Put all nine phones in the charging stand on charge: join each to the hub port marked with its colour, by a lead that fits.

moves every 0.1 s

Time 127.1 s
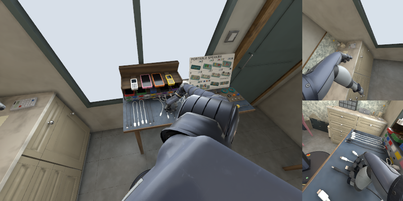C549 R540673363502591458401496487005t519533605i518563608m506544572r490542564l478539559e581596323 L382558299500600500580500439096t515512623i521394624m504394625r487393622l472396602e389556219 E447550

Rt498498502m500500503r500499501
Rt498498502i499500500
Rt498497503r500499501
hold
Rr500499501
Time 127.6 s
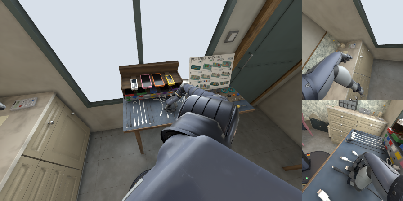C549 R540673363502591458401496487006t518533605i518563608m506544574r490541565l478539560e581596323 L382558299500600500580500439096t515512623i521394624m504394625r487393622l472396602e389556220 E447550

Rt498501502i500496500
Rt499503501
R501504498t499501501i500499500
Rt500503499i501496498m500500499r500500499l501500499
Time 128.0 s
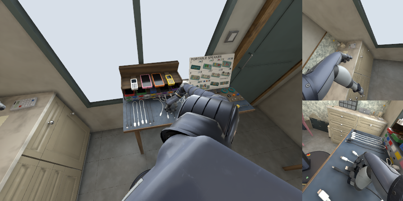C549 R540673363502591458401496487004t518534606i518562608m506544574r490540566l478539560e581596323 L382558299500600500580500439096t515512623i521394624m504394625r487393622l472396602e389556220 E447550

R500503498t500507497i501492496m500500497r500500497l501500497
R500502498t500511495i502489494
R500501498m500500497r500500497l501500497
R500499498i502489494m500500497r500500497
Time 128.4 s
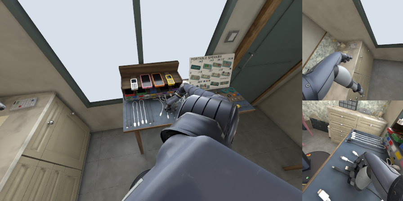C549 R540673362502591458401496487003t518534605i518561608m506544571r490540563l479539557e582596322 L382558299500600500580500439096t515512623i521394624m504394625r487393622l472396602e389556219 E447550

R500498498m500500497l501500498e503496501
R500497499t501509496i502490495m500500497r500500497l500500498
R500497499t500505498i501493497m500500497l500500498
R500495499t500504499i501495498m500500497r500501497l500500498
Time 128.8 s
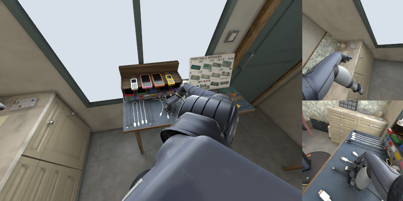C549 R540672362502591458401496487003t518534606i518561608m506544567r490540560l479539554e583595322 L382558299500600500580500439096t515512623i521394624m504394625r487393622l472396602e389556219 E447550

R500494500m500500497l500501498
R500493500500503500500r500501498
R500491500500507500500m500501498r500501499l500501499
R501489500500515500500
